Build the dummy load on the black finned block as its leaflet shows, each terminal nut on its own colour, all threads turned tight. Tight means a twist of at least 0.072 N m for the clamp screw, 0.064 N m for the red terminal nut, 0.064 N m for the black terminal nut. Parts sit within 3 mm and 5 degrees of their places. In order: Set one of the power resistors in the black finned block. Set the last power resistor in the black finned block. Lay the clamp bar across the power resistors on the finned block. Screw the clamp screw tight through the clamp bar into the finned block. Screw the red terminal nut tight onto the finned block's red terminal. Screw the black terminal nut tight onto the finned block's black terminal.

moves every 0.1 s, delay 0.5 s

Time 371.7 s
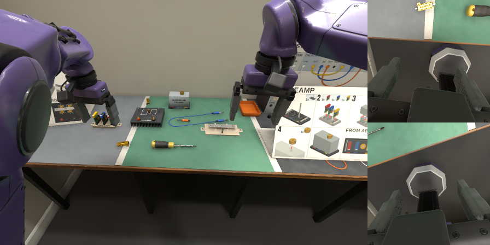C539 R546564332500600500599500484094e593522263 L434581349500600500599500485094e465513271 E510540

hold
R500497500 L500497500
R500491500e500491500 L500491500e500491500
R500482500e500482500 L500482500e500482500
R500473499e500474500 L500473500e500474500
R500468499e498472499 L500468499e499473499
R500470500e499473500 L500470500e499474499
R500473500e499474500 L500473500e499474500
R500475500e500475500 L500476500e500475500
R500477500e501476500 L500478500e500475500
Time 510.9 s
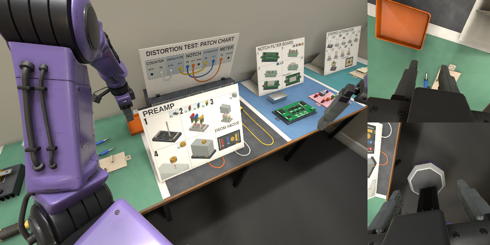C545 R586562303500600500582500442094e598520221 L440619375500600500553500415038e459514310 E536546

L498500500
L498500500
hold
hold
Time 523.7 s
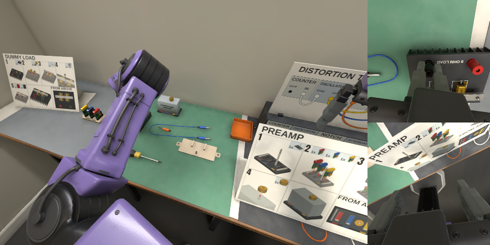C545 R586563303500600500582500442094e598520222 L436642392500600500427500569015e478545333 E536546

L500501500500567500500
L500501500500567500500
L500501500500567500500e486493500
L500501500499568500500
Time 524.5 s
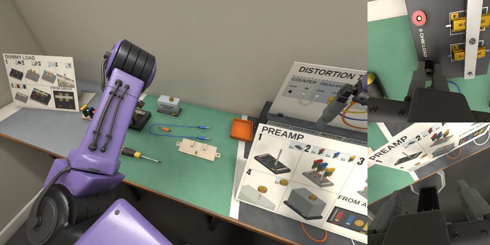C545 R586563303500600500582500442094e598520222 L435642392500600501576500565015e471540332 E536546

L501501500500567500500
L501501500500568500500e480494498
L501501500500568500500
L500501500499567500500
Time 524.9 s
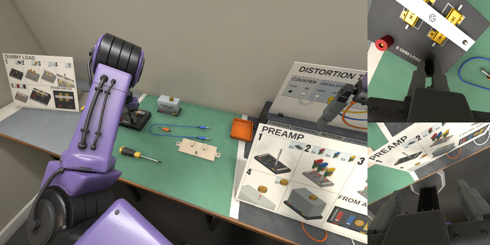C545 R586562303500600500582500442094e598520221 L435642392500600500597500476015e465537332 E536546

L500501500499567500500
L500501500500567500500
L500501500500567499500e475498497
L501501500500567499500
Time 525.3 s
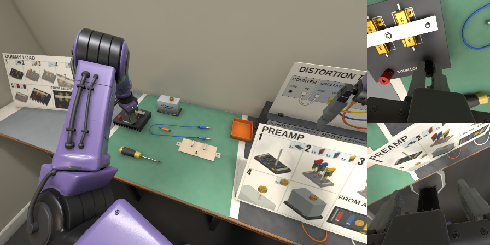C545 R586562303500600500582500442094e599520221 L436642392500600500557500418015e458534331 E536546

L501501500499567500500
L501500500500568500500
L500500500500568500500
L500500500500565499500
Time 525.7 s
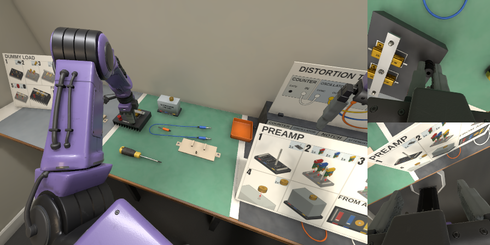C545 R586562303500600500582500442094e598520222 L435642392500600500467500406015e448533329 E536546

L500500500499554500500e469508495
L500500500500540500500e470510496
L500500500500523500500
hold
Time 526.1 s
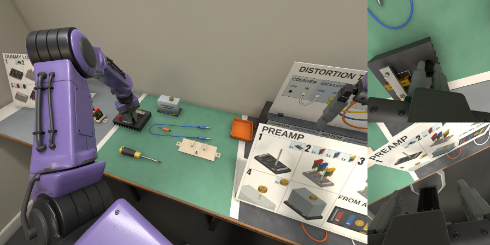C545 R586562303500600500582500442094e599520221 L436642392499600500412500452015e439533328 E536546

hold
hold
hold
L500500500500499499512
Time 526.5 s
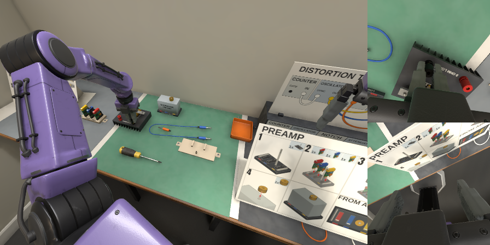C545 R586562303500600500582500442094e599520221 L436642392499600500401499516015e429536326 E536546

hold
L500500500500500500500
hold
L501500500500499500500
